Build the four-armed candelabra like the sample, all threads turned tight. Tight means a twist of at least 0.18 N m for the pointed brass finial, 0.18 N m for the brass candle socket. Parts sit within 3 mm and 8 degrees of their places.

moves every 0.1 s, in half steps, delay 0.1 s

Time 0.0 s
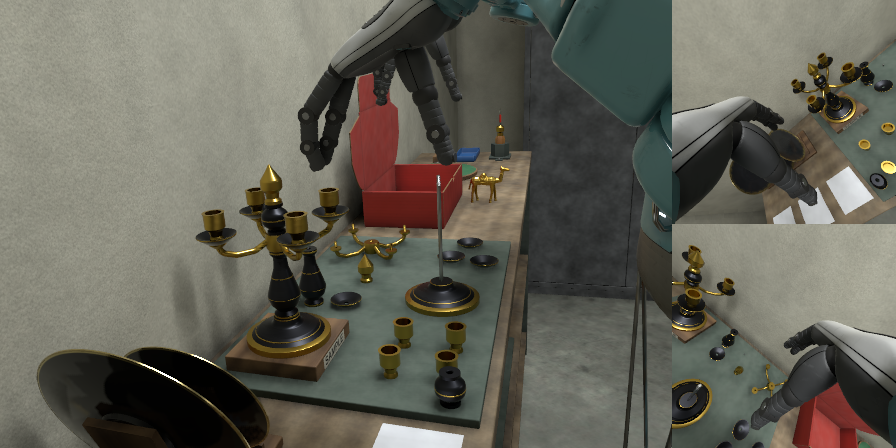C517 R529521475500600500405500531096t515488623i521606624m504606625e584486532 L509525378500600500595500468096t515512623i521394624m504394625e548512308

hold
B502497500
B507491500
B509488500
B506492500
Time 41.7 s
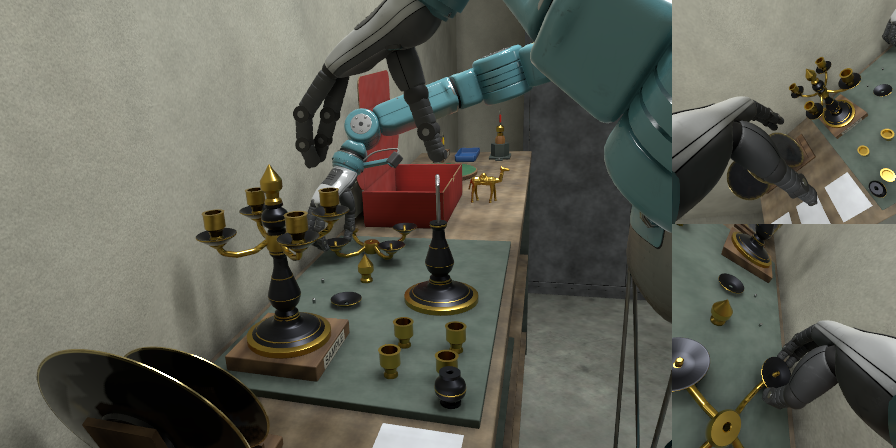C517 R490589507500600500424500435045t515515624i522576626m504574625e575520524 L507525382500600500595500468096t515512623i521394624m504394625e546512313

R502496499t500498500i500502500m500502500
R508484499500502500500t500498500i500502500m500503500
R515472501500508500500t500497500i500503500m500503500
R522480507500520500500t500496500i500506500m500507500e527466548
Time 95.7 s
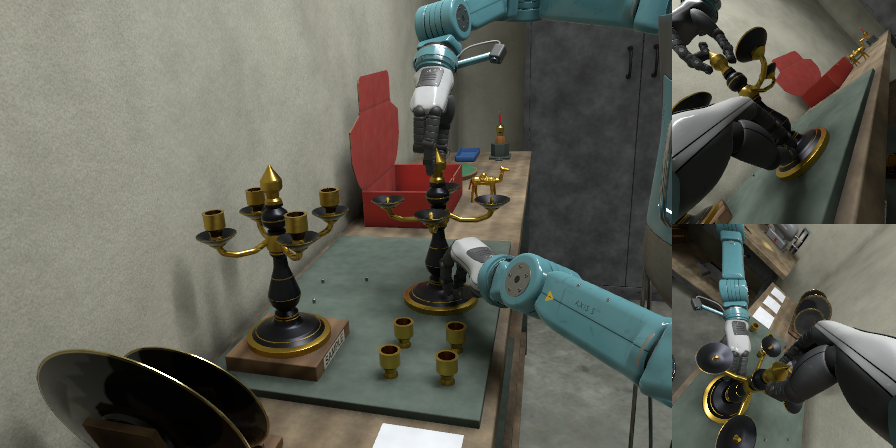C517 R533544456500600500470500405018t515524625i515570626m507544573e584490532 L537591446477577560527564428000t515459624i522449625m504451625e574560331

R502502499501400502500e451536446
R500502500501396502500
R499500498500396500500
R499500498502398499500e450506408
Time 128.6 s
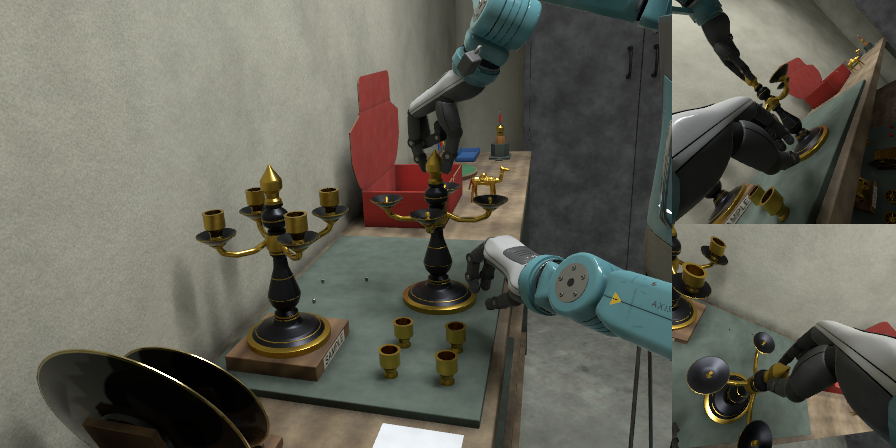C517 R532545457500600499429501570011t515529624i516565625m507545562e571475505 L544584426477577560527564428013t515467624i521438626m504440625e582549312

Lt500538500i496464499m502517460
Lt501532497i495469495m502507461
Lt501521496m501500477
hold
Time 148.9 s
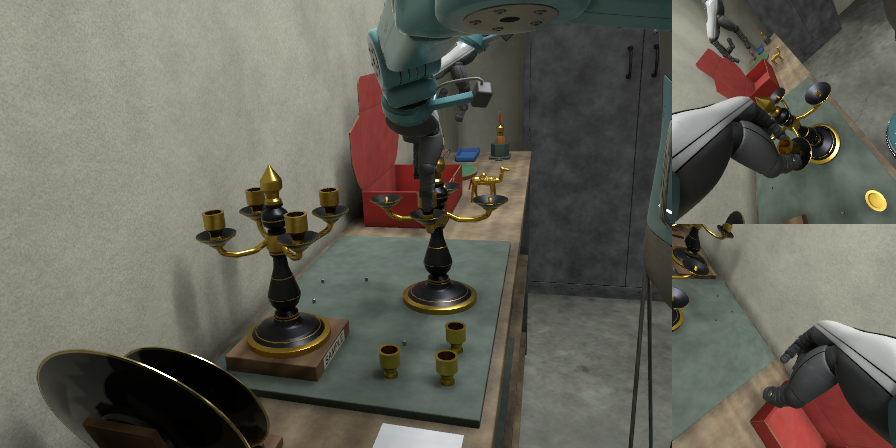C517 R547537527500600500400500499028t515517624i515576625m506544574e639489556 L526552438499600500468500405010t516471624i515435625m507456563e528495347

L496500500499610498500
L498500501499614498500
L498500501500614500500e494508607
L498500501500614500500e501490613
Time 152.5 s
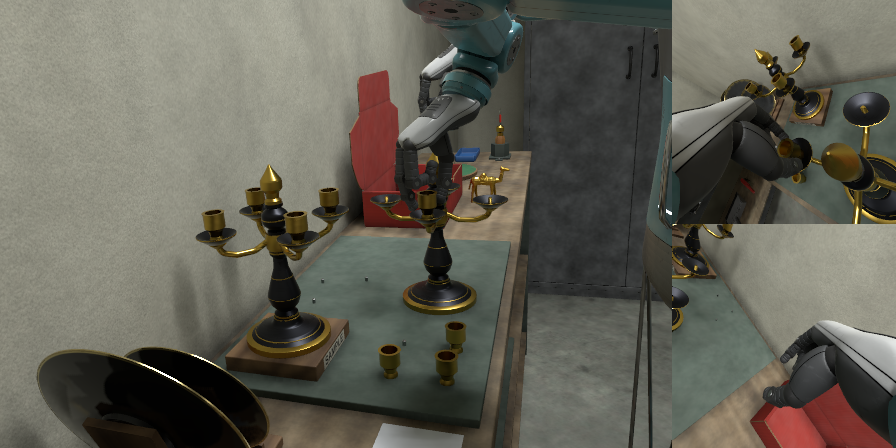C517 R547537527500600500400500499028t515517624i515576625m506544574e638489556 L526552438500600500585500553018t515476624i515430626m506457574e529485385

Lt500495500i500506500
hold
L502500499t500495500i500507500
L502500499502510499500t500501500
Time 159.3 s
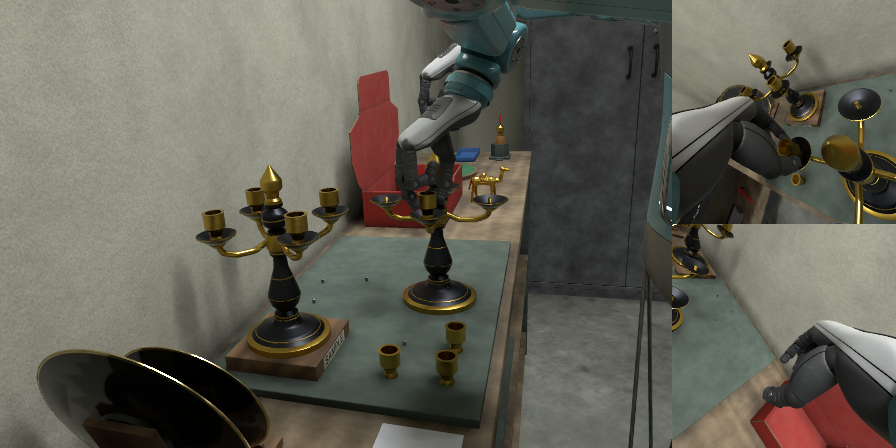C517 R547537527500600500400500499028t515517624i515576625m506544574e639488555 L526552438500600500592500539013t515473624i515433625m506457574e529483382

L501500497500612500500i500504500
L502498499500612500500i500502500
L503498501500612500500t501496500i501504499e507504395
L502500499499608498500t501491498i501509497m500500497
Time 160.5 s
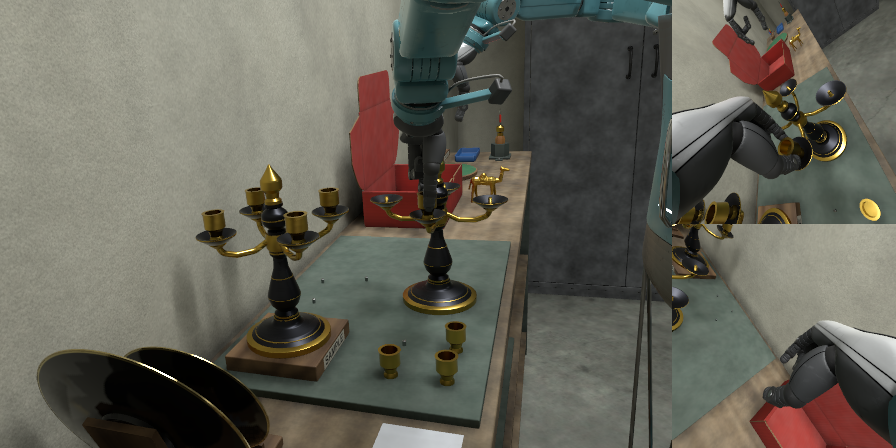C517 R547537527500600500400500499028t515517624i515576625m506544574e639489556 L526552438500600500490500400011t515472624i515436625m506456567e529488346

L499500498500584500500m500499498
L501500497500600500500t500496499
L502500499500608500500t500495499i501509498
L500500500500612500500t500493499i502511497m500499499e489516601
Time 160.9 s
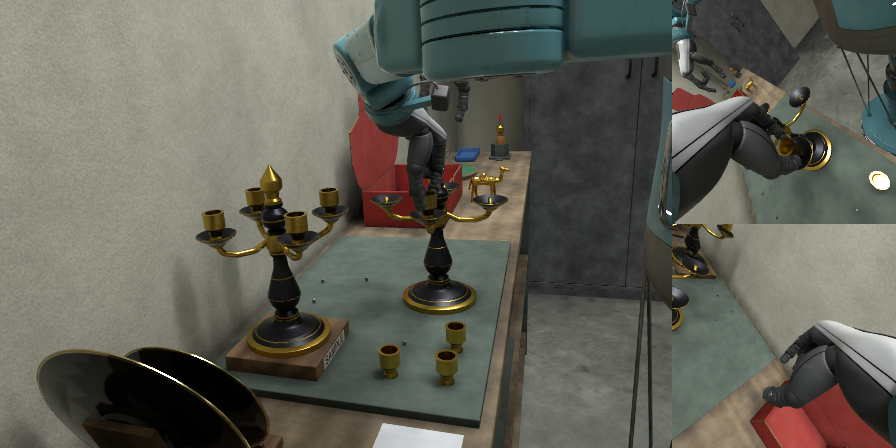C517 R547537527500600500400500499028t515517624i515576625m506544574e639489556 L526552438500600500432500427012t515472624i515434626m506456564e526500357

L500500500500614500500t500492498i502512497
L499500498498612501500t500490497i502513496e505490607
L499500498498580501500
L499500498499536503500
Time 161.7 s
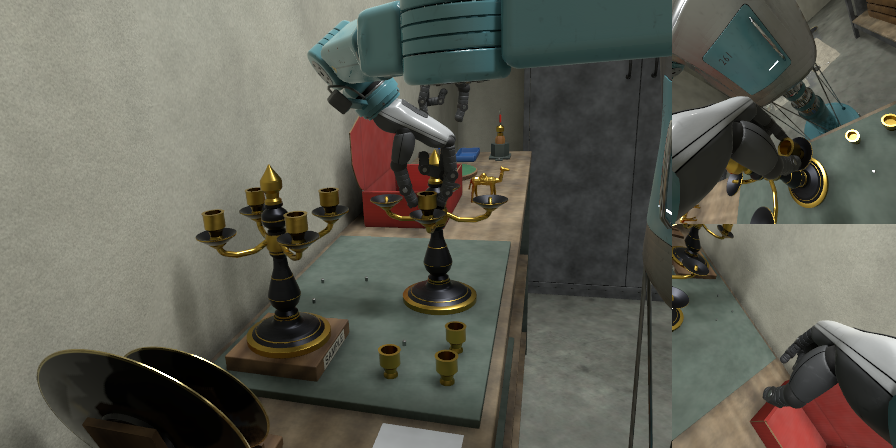C517 R547537527500600500400500499028t515517624i515576625m506544574e639489556 L526552438500600500400500506012t515472624i515435626m506455563e526500378

L499500498500498500500t500500499i500501500m500500499
L499502498500466500500t500501500i500500499m500500499
L499502498500422500500t500502500i500499500e493496426
L499500498500394500500t500502500i500498500
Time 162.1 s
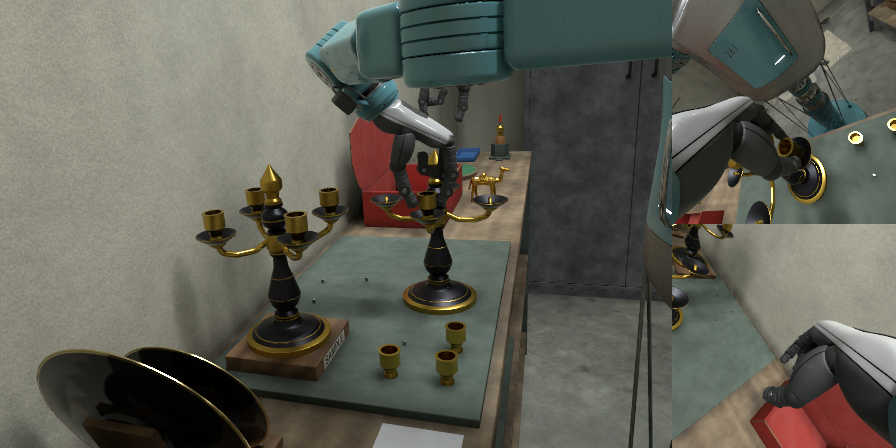C517 R547537527500600500400500499028t515517624i515576625m506544574e639489556 L526553438500600500402500480014t514473624i515433625m506455563e525500371

L499498498500386500500
L500498500500386500500e511480399
L501500502502386499500
L501500502502398499500e518446435
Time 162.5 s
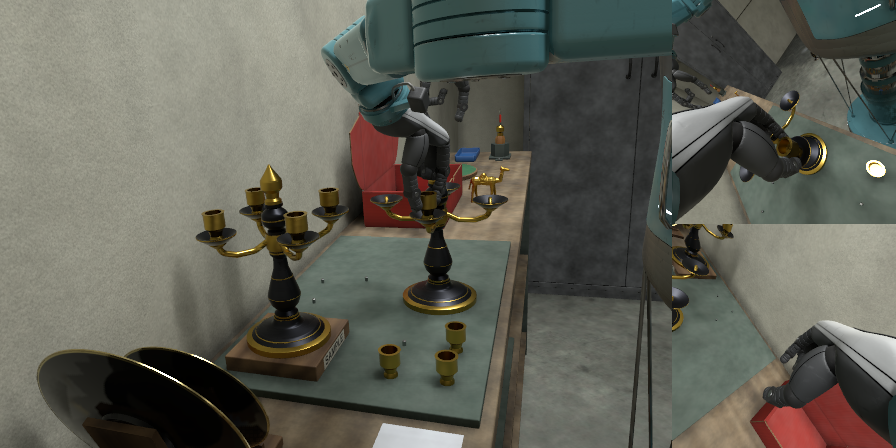C517 R547537527500600500400500499028t515517624i515576625m506544574e639489556 L526553438499600498449498414017t514475624i515431626m506455563e527495350

L500498500502414499500
L500498500503424501500
L503500501502430499500e514442492
L503500501502434499500m500500501
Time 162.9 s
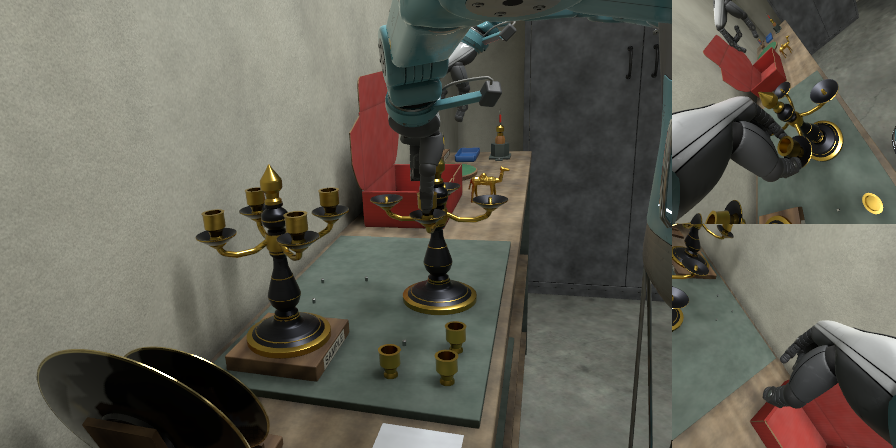C517 R547537527500600500400500499028t515517624i515576625m506544574e639489556 L526553438499600499499499400017t514475624i515432626m506455563e529486345

L502500499500436500500i500499500m500501504e505468513
L500500500500432500500m500501505
L498500501500420500500m500501504
L498498501502408499500e489506543
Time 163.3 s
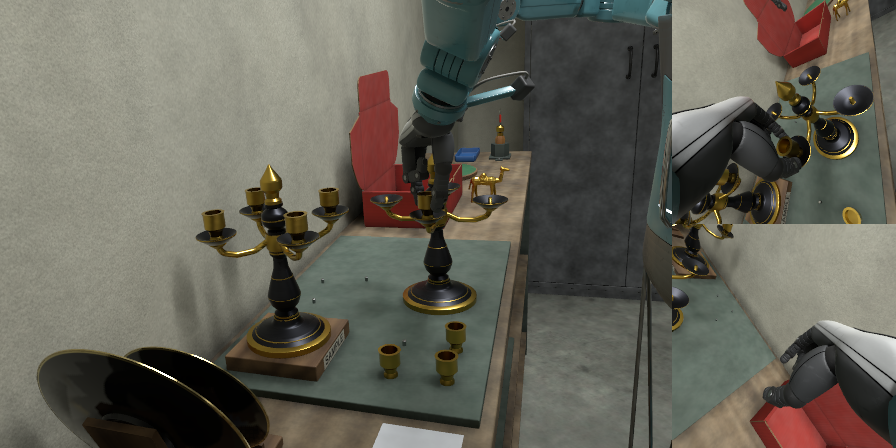C517 R547537527500600500400500499028t515517624i515576625m506544574e639489556 L526553437500600499553499415017t514475624i515430626m506456567e530480349

L499498503502398499500m500500502
L499498503500390500500t501501501m500500502
L499498503500386500500m500500502e493498610
L500500500500386500500m500500502
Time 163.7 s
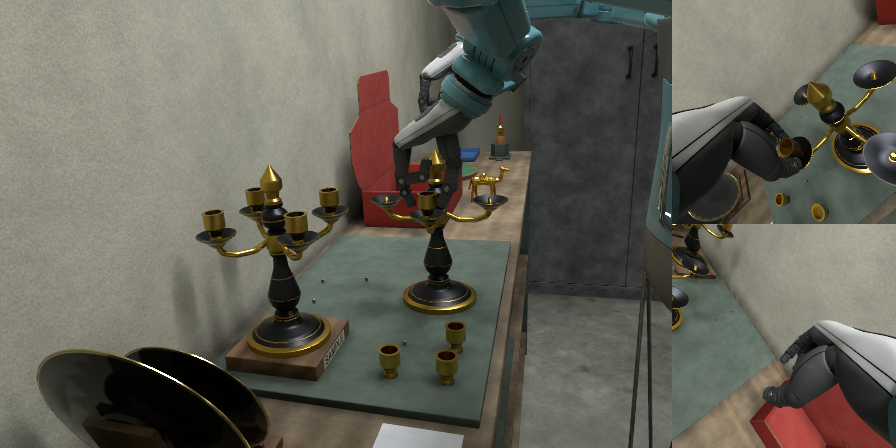C517 R547537527500600500400500499028t515517624i515576625m506544574e638489556 L526553438501600500597499477017t515476624i515430626m507456569e527480366

L500500500498386501500m500500502e506510605
L502504499498386501500m500500502
L503500501498418501500m500500502
L503500501498464501500m500500502
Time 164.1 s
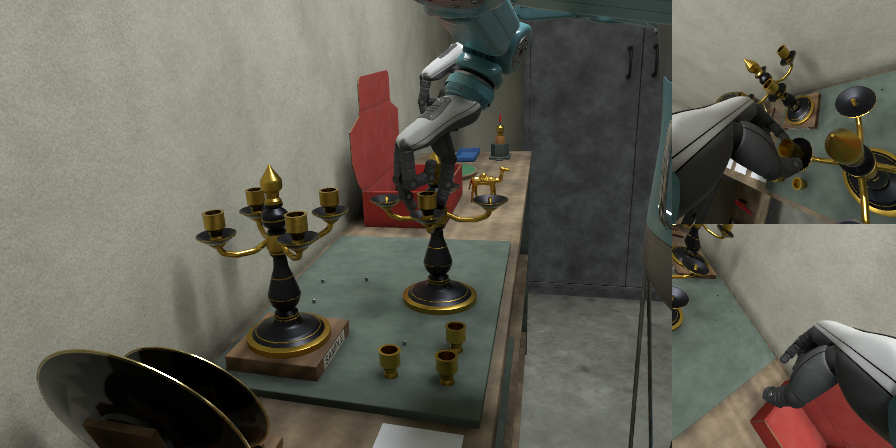C517 R547537527500600500400500499028t515517624i515576625m506544574e638489556 L526553438500600500589500545017t515476624i515430626m507457571e528483381

Lm500500502
hold
hold
hold
hold
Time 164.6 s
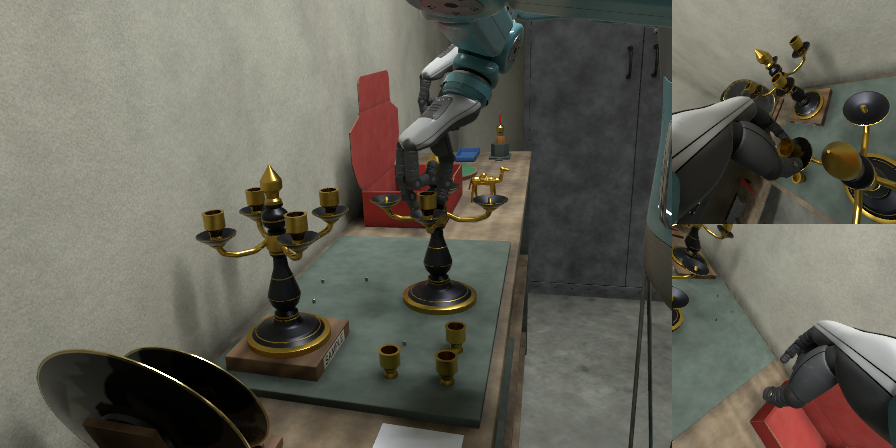C517 R547537527500600500400500499028t515517624i515576625m506544574e638489556 L526552438500600500585500552017t515476624i515430626m507457573e529484385

L500502500
hold
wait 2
Lt500496500i500505500
L501500502t500495500i500506500
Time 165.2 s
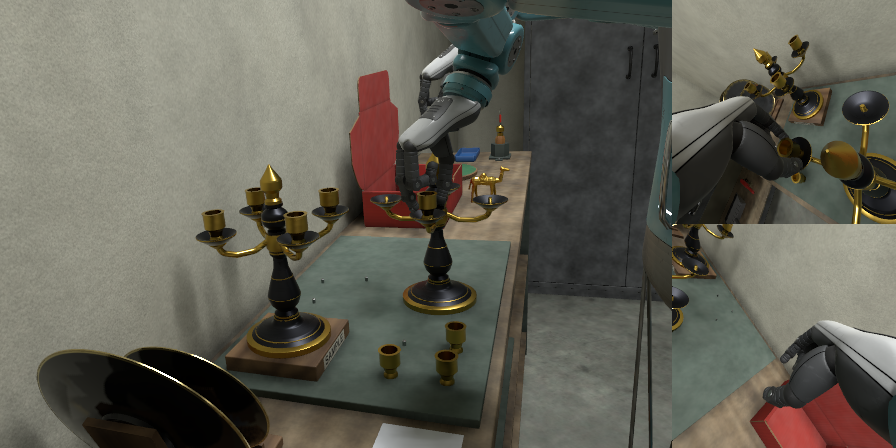C517 R547537527500600500400500499028t515517624i515576625m506544574e639489556 L526553438500600500585500552016t515475624i515431626m507457573e529484385

L501500502502502499500t500495500i501506500
L500500500502510499500t500500499i501504500
L500500500499546498500t500496499i501507498e497482471
L500500500499588498500t501491498i501511497m500500497
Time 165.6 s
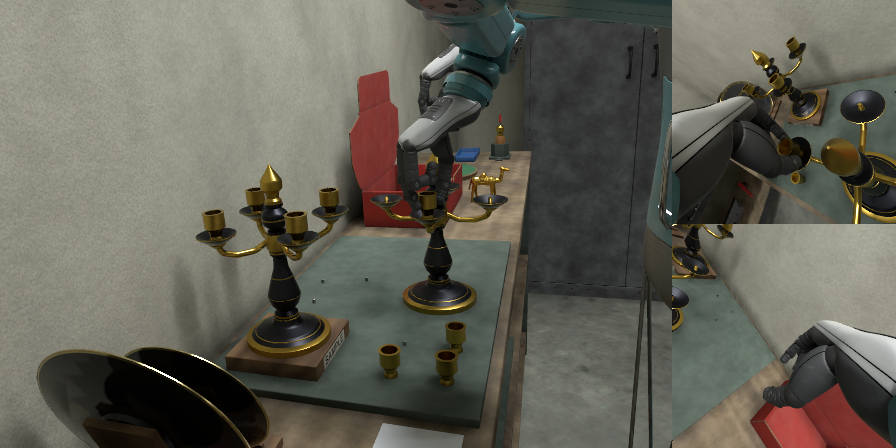C517 R547537527500600500400500499028t515517624i515576625m506544574e639489556 L526553438500600500592500540012t515473624i515435626m507457574e529483382

L500500500500610500500t501486496i502514495
L502500499500612500500t501487497m500500497e493490400
L500500500500612500500t500487497i502514496m500500497
L500500500502612499500m500500497e508498394
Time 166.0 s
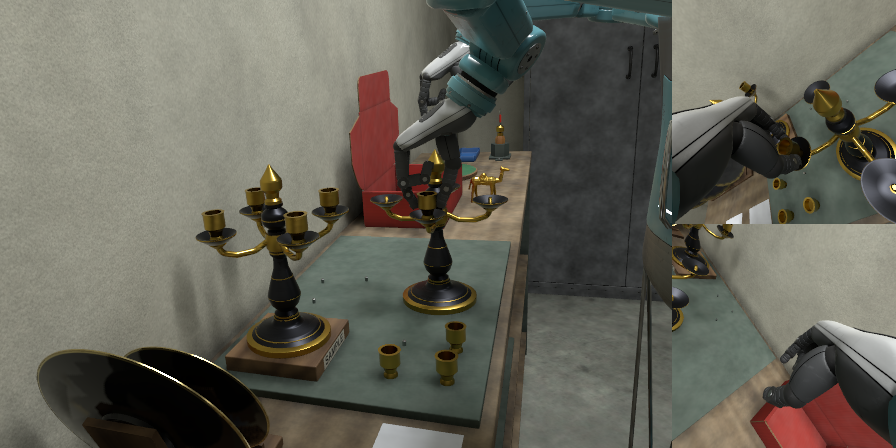C517 R547537527500600500400500499028t515517624i515576625m506544574e639489556 L526553438500600499592499461010t516471624i515436625m507457570e527480362

L502500499502608499500m500500497
L502500499500602500500e517482438
L500500500499588498500m500500497
L500500500501570497500
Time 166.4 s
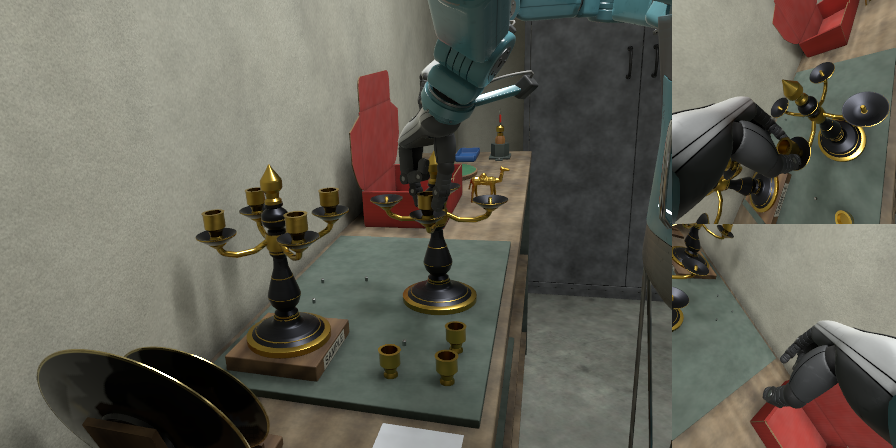C517 R547537527500600500400500499028t515517624i515576625m506544574e639489556 L526553438500600499541499409010t515471624i515435626m507456566e530477349

L499500498502562499500m500500497
L498500501500560500500
Re500498500 L498500501500562500500e488556490
L498500501500568500500m500499499e482592492
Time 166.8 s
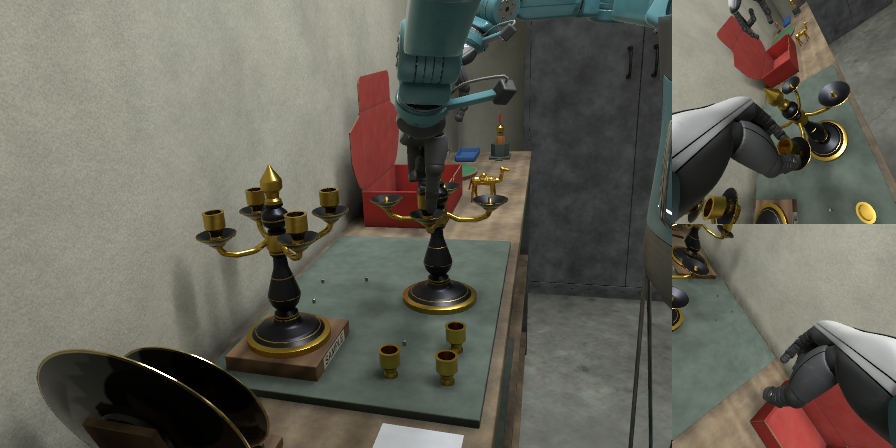C517 R547537527500600500400500499028t515517624i515576625m506544574e639489556 L526553438500600499498499400010t515472625i515436626m507456564e530481347

L497500499500572500500e484598502
L499500498501584502500
L500500500501598502500
L498500501500608500500
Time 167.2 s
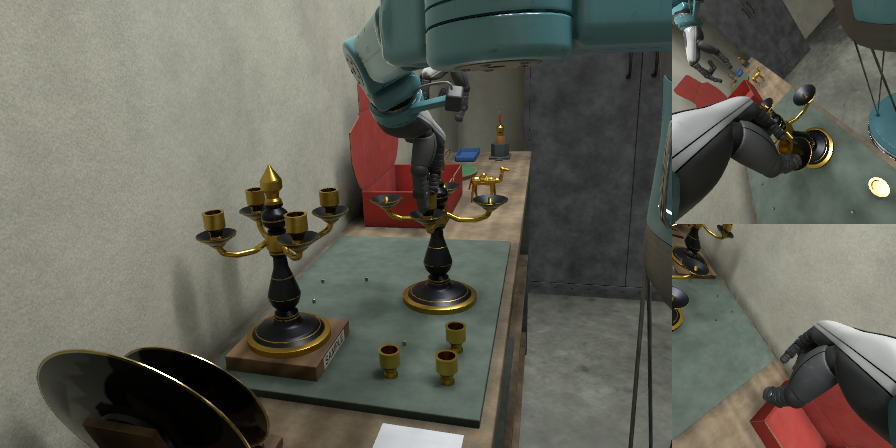C517 R547537527500600500400500499028t515517624i515576625m506544574e639489556 L526553438499600500441499419011t516471624i515436626m507456563e526498352

L498500501500612500500
L500500500500614500500e496506607
L500500500498614501500e503490613
L498498501498586501500
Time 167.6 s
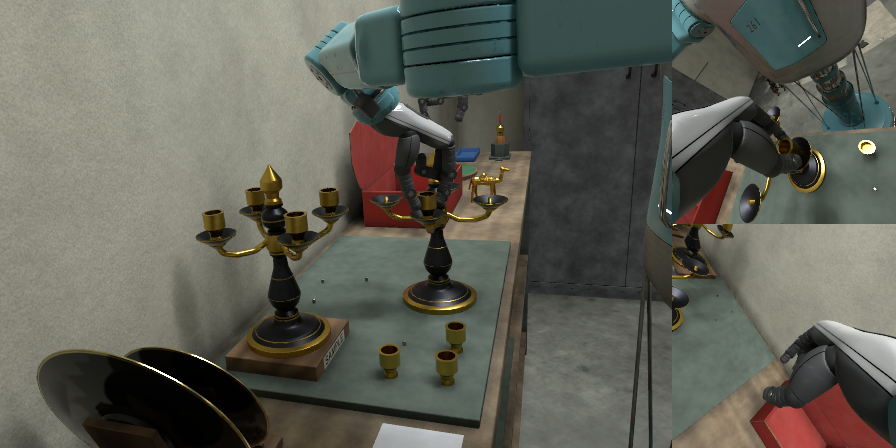C517 R547537527500600500400500499028t515517624i515576625m506544574e638489555 L526553438501600501401501488011t516471624i515436626m507456563e525500373

L498498501499542503500
hold
hold
hold
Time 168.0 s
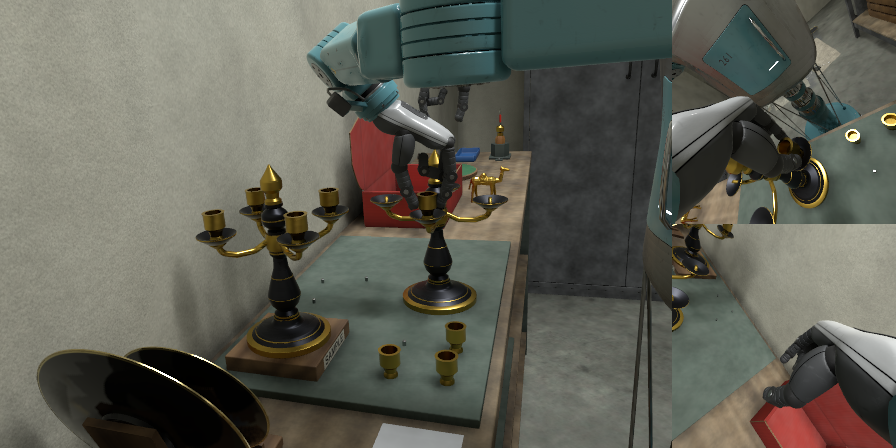C517 R547537527500600500400500499028t515517624i515576625m506544574e638489555 L526553438500600501400500506011t516471624i515436626m507456563e526500378

hold
Lt500491497i502510497
Lt500497499i501503499
L500498500500498500500t500501500i500499500
L500498500t500502500
Lt500502500i500499500
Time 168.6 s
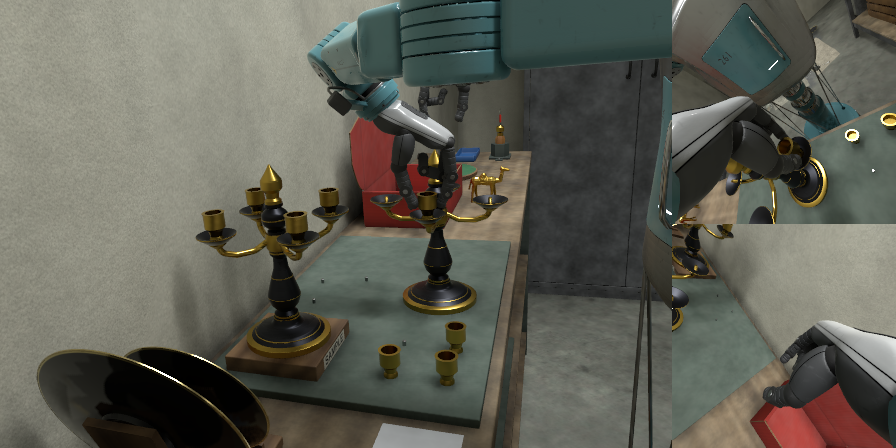C517 R547537527500600500400500499028t515517624i515576625m506544574e639489556 L526553438500600500400500505013t516472624i515434626m507455563e526500378

L500498500t500502500i500498500
L502490493t500506500i500494500m500501502
L502486482t499510500i500490499m500501506
L504504471500490500500t499508500e496494461
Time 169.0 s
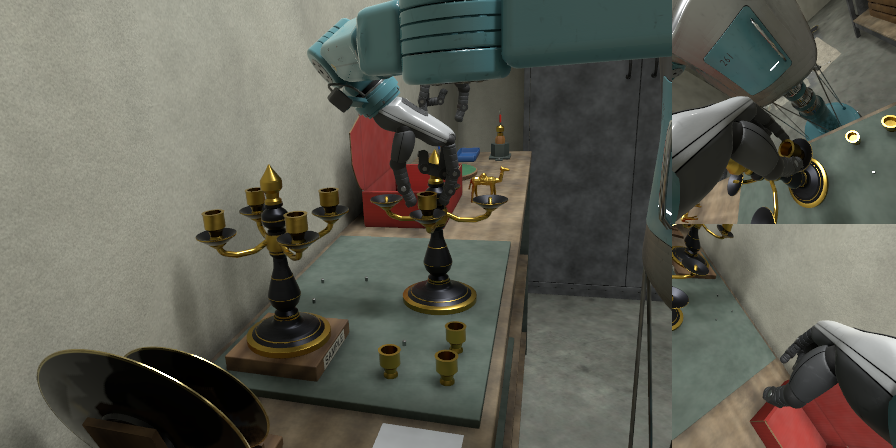C517 R547537527500600500400500499028t515517624i515576625m506544574e639489556 L526551437500600500400500505019t516477624i515429626m507456564e526499377

L507526463500476500500i500496500m499500506
L508538460500466500500t500501500m499500506
L509538462499464498500
L510538464499462498500
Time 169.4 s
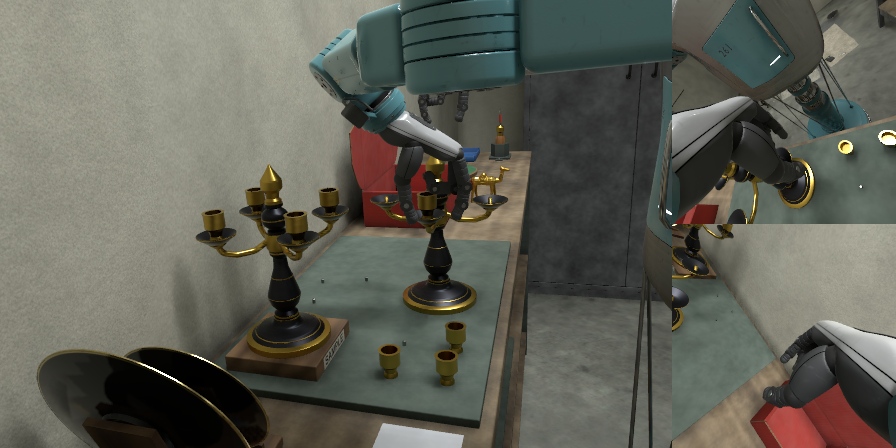C517 R547537527500600500400500499028t515517624i515576625m506544574e639489556 L528557429499600500401499487028t515483624i515423626m506457572e525500366

L509538467500462500500
L509538467500462500500e512510436
L509540467500462500500
L508542471500462500500
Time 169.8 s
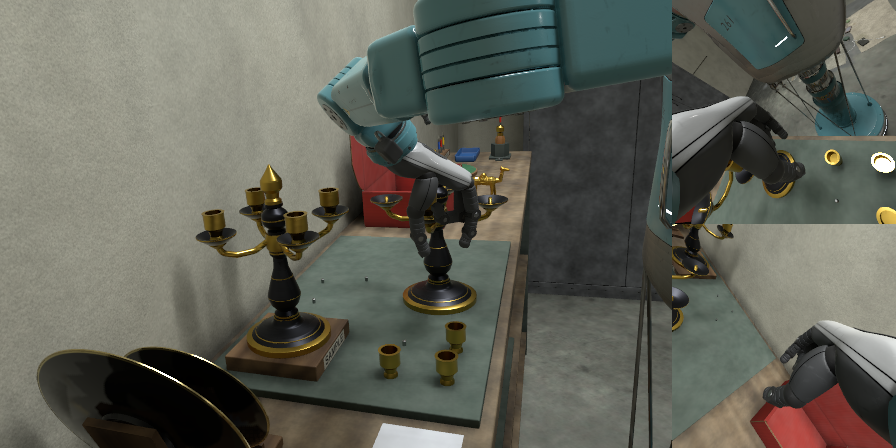C517 R547537527500600500400500499028t515517624i515576625m506544574e639489555 L530565422500600500409500460028t515483624i515423626m506457574e527504352

L508546476500462500500
L506548483500464500500
L504548488500464500500
L503548490500464500500
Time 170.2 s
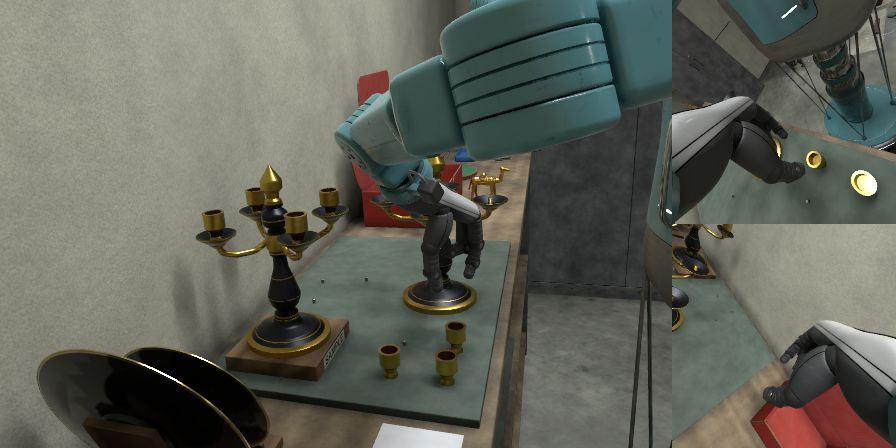C517 R547537527500600500400500499028t515517624i515576625m506544574e639489555 L531576417500600499425499433028t515483624i515423626m506457574e531509339

L502546493502468499500e511514479
L501538497502480499500
L499528498
L500516500
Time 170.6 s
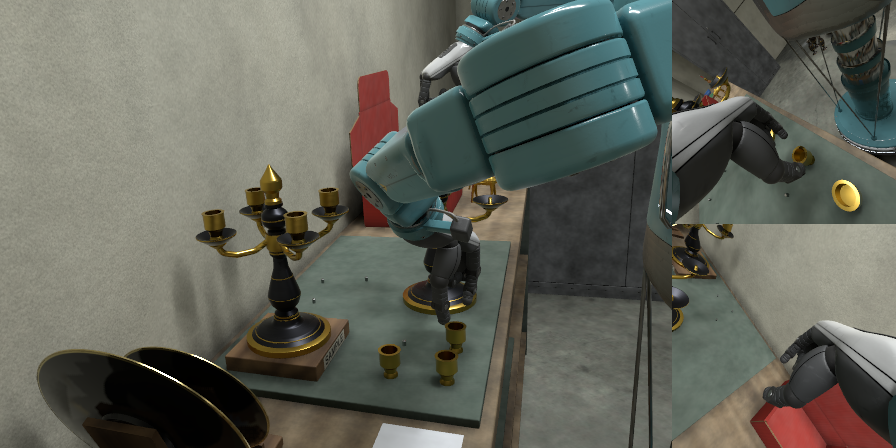C517 R547537527500600500400500499028t515517624i515576625m506544574e639489555 L532584416500600500437500423028t515483624i515423626m506457574e533511336

hold
hold
hold
L498512501
L497524503
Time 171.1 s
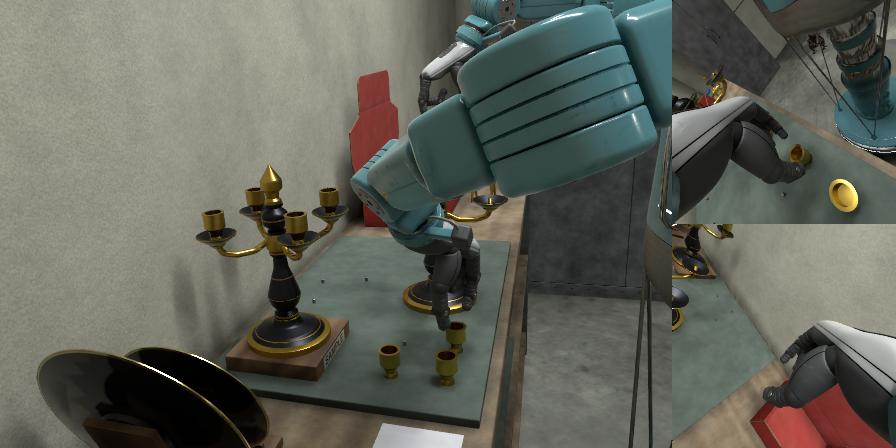C517 R547537527500600500400500499028t515517624i515576625m506544574e639489555 L531585416500600500437500423028t515483624i515423626m506457574e533513336

L497530503
L498526501
L499522498
L500516500
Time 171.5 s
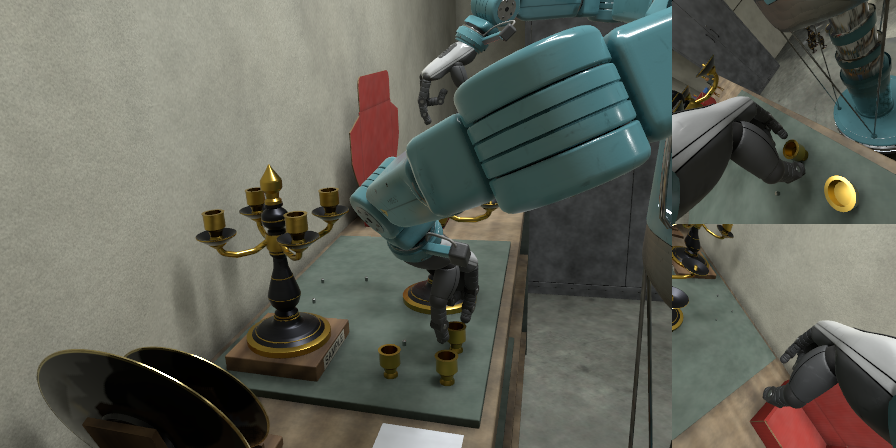C517 R547537527500600500400500499028t515517624i515576625m506544574e638489555 L531591417500600500437500423028t515483624i515423626m506457574e533516338

L500510500
hold
hold
hold
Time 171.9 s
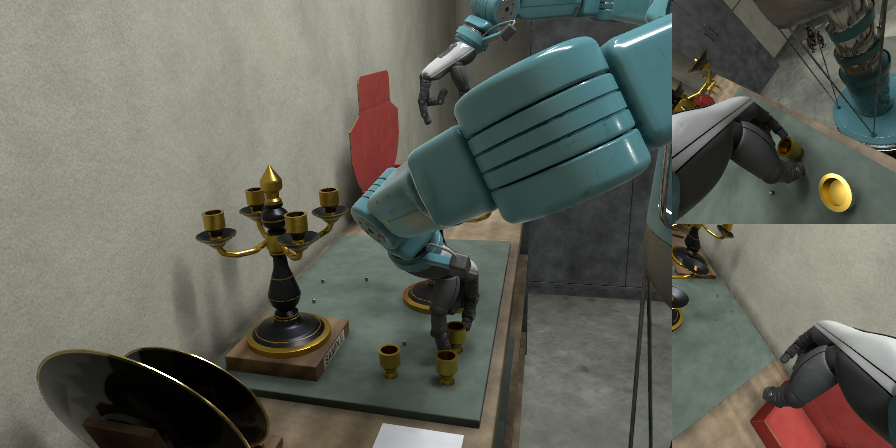C517 R547537527500600500400500499028t515517624i515576625m506544574e638489555 L531593417500600500437500423028t515483624i515423626m506457574e533516338

hold
Lt500497500i500504500
Lt500495500i500506500
Lt500495500i500506500
Lt500495500i500506500
Lt500496500i500506500
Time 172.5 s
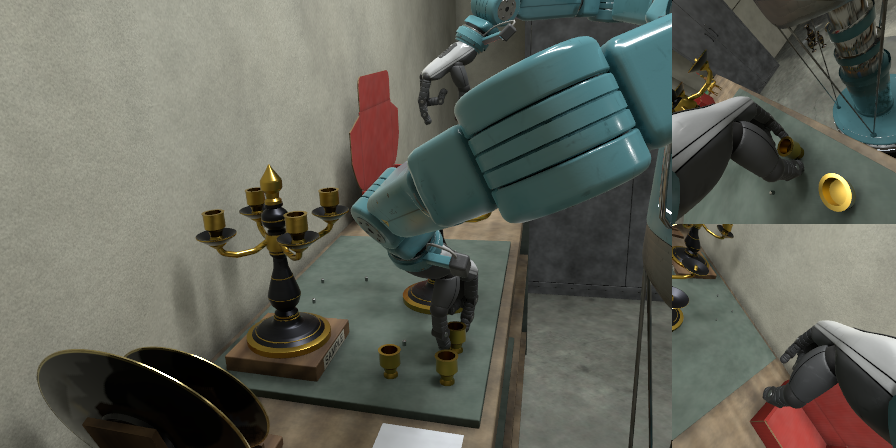C517 R547537527500600500400500499028t515517624i515576625m506544574e639489555 L531593417500600500437500423021t515479624i515428626m506457574e533516338

Lt500496500i500506500
Lt500496500i500507500
Lt499496500i500507500
Lt500495500i500502499
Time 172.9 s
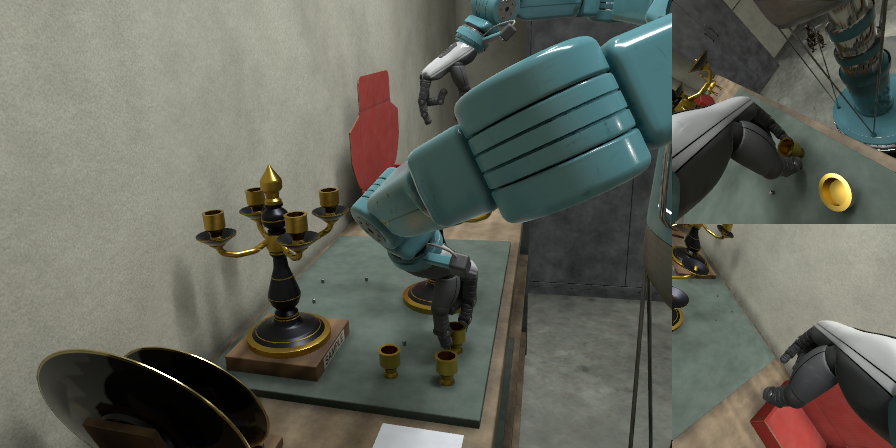C517 R547537527500600500400500499028t515517624i515576625m506544574e639489555 L531593417500600500437500423013t516474625i515435626m506457574e533516338

Lt500494498i501508497
Lt501487496i502515495m500500497
Lt501482494i503520493
Lm500500497
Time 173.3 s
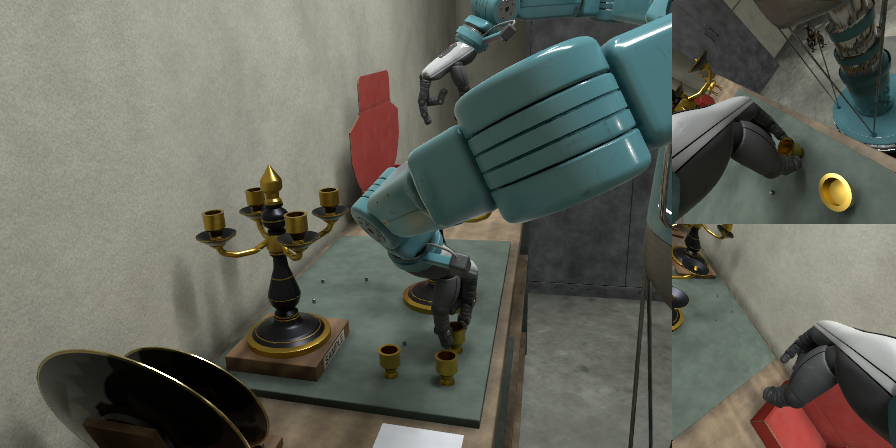C517 R547537527500600500400500499028t515517624i515576625m506544574e639489555 L531593417500600500437500423011t515472624i515437625m506456572e533516338

L500498500m500500497
L500494500t502483495m500500497
L500476500m500500497
L500454500e496468491
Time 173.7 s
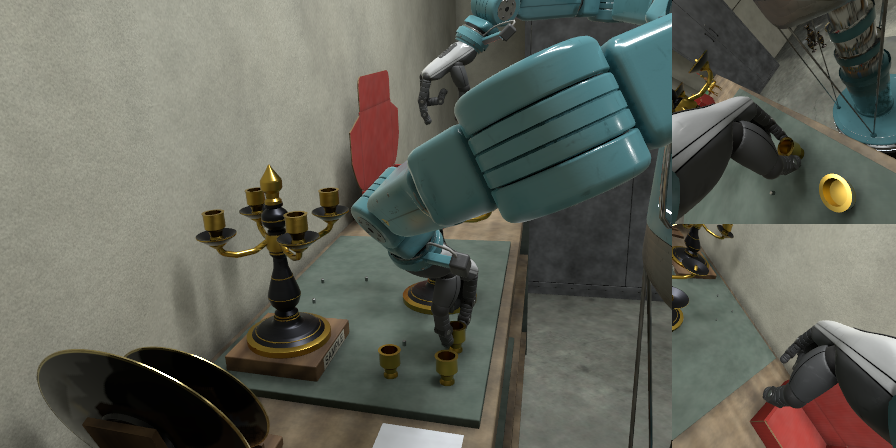C517 R547537527500600500400500499028t515517624i515576625m506544574e639489555 L531592417500600500437500423010t515472624i515437625m506456569e533515338

L500428500498494501500t502482495m500500497
L500410500498488501500
L500400500500478500500m500500497
L500400500501468497500
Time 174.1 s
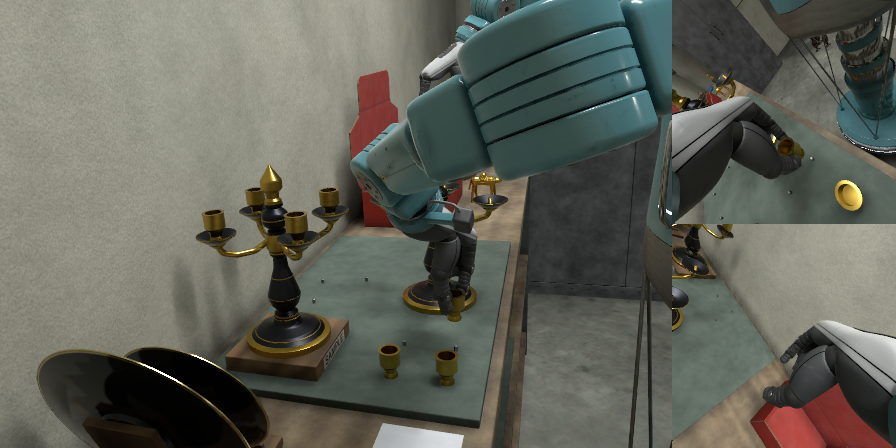C517 R547537527500600500400500499028t515517624i515576625m506544574e639489556 L531576417499600500442499419010t515472624i515437625m506456566e533506333

L499400503499462498500m500499498e514448469
L494400507500462500500e513444473
L487404516500462500500e508448488
L477412528499462498500
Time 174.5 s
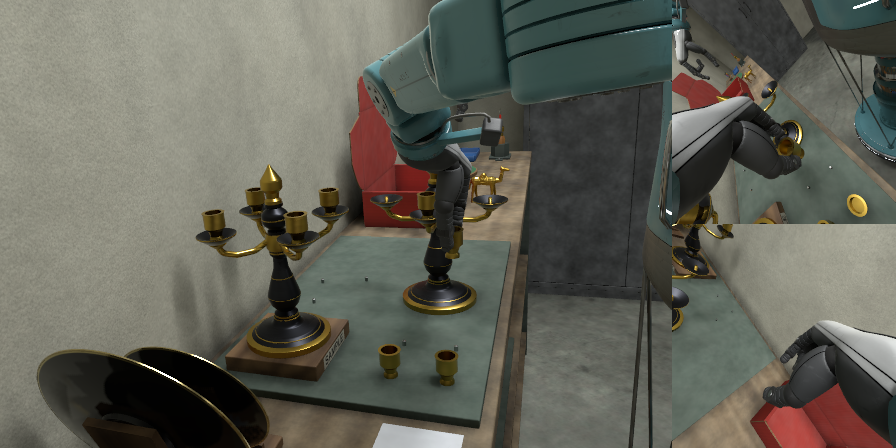C517 R547537527500600500400500499028t515517624i515576625m506544574e639489556 L530554418499600500465500406011t515472624i515437625m506455563e536495328

L461436549499462498500
L449464567500462500500
L445488579500462500500
L450502586500462500500e472480577
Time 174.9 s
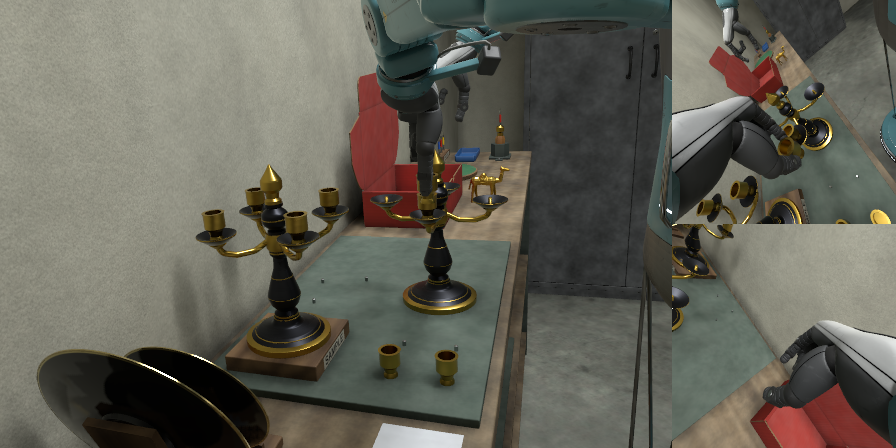C517 R547537527500600500400500499028t515517624i515576625m506544574e638489555 L523543427500600499489499401011t515472624i515437625m506455563e533490334

L461508588501462502500e477476580
L474506587501464502500e482478582
L486504580503468501500e488480575
L494504573503472501500e492486569
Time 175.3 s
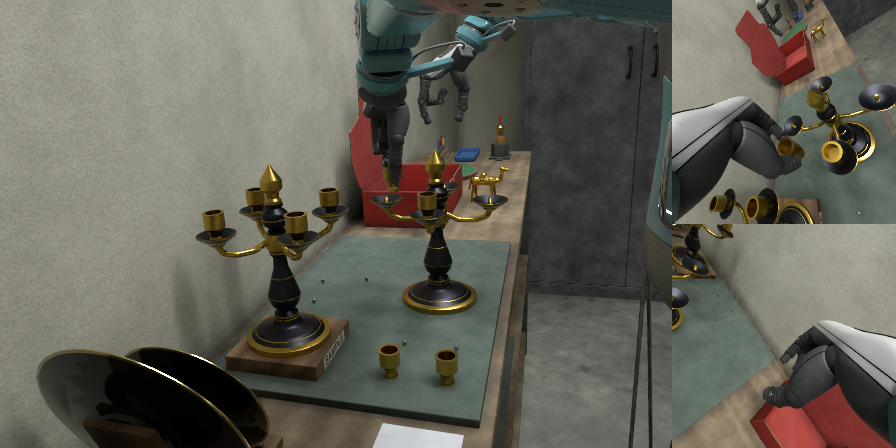C517 R547537527500600500400500499028t515517624i515576625m506544574e638489555 L514543445501600499517499401011t515472624i515437625m506455563e528485351

L496504562501476502500e497486563
L499502552501482502500e499488554
L502500540500490500500
L502500527500496500500
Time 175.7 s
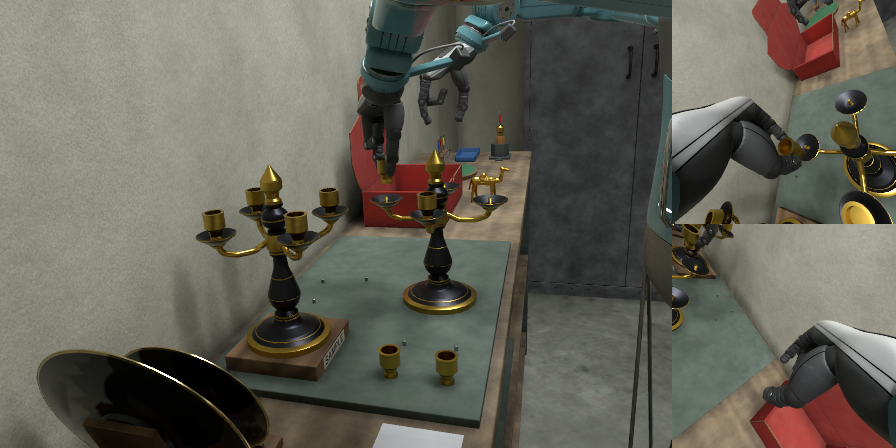C517 R547537527500600500400500499028t515517624i515576625m506544574e638489555 L514544460500600500535500406011t515472624i515437625m506455563e527482367

L501500515
hold
hold
hold
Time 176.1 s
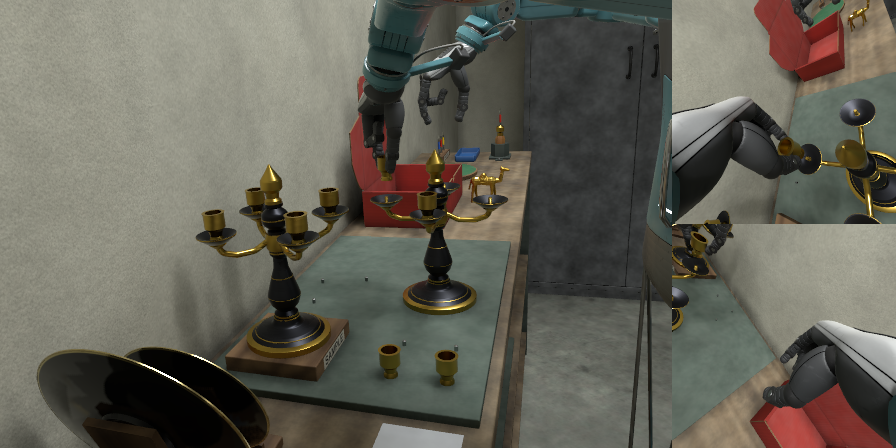C517 R547537527500600500400500499028t515517624i515576625m506544574e639489555 L514544463500600500535500407011t515472624i515437625m506455563e527482369

hold
L499510498503500501500
L497520499505500502500
L497522499
L499518498503500501500
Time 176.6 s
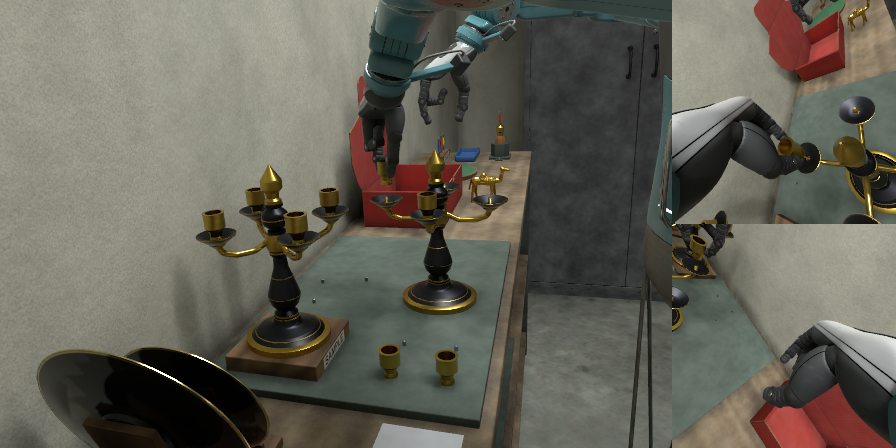C517 R547537527500600500400500499028t515517624i515576625m506544574e639489555 L513547463499600502535502407011t515472624i515437625m506455563e527484368

L499516498
L499512498
hold
L500502500
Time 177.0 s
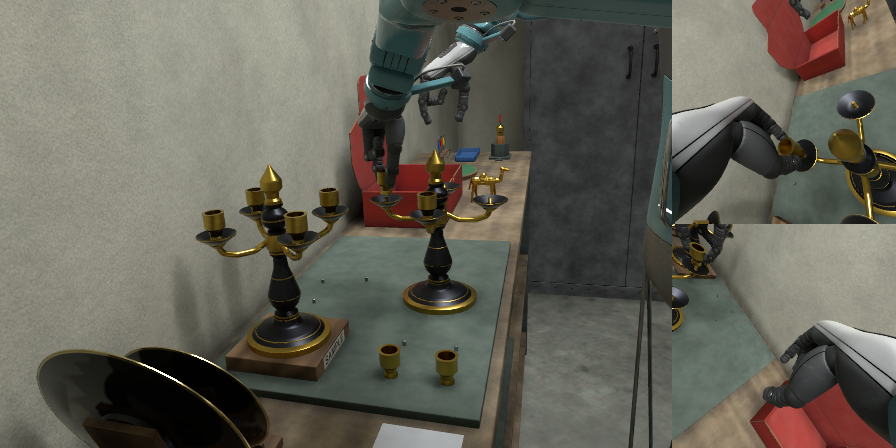C517 R547537527500600500400500499028t515517624i515576625m506544574e639489555 L513549462499600503535503406011t515472624i515437625m506455563e526486367

hold
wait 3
L502502499
L503504501
L500506500
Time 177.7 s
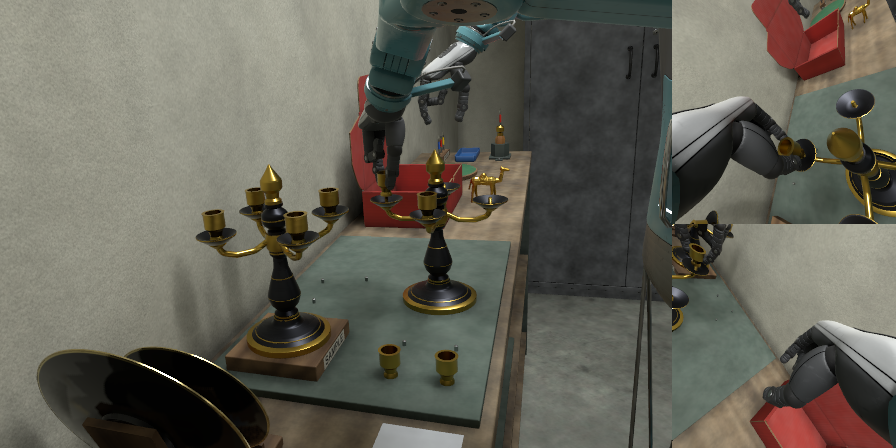C517 R547537527500600500400500499028t515517624i515576625m506544574e639489555 L514550462499600503535503407011t515472624i515437625m506455563e526486368

L498506501
L500508500
L500506500
L500506500
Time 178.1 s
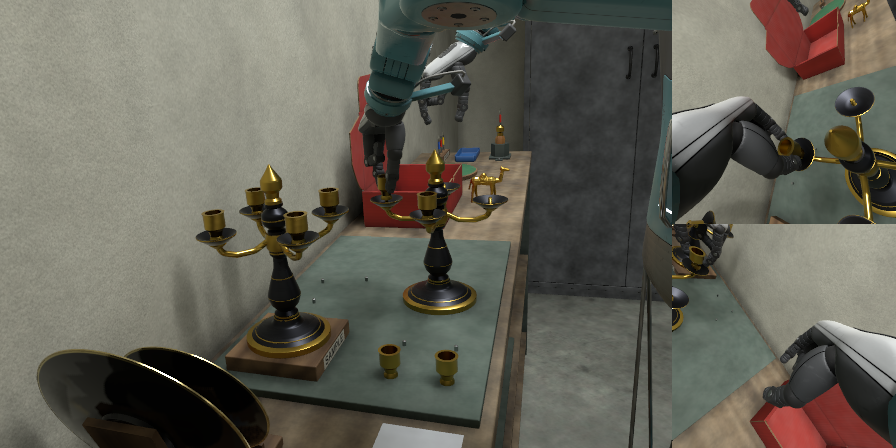C517 R547537527500600500400500499028t515517624i515576625m506544574e639489555 L513552462499600502535503407011t515472624i515437625m506455563e526487368

L500504500
L500504500
L500504500
L500498500
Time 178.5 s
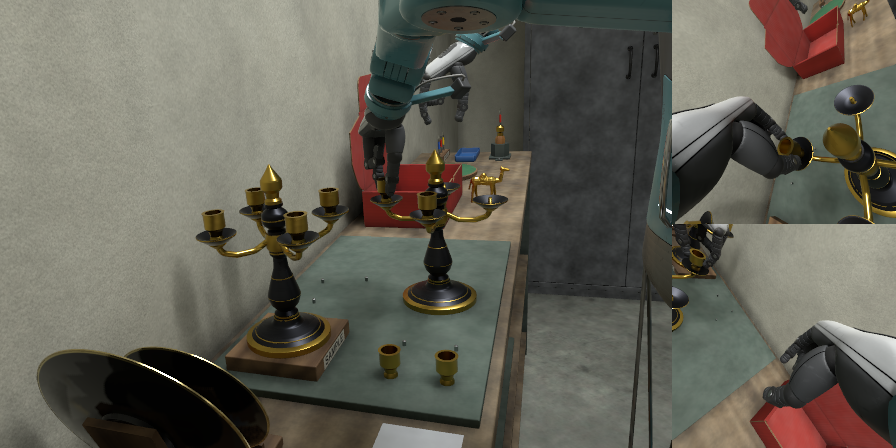C517 R547537527500600500400500499028t515517624i515576625m506544574e639489555 L513553462499600503535503407011t515472624i515437625m506455563e526487368

L502498499
hold
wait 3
L502498499497500499500
L500498500497506497500t503484495i503517494
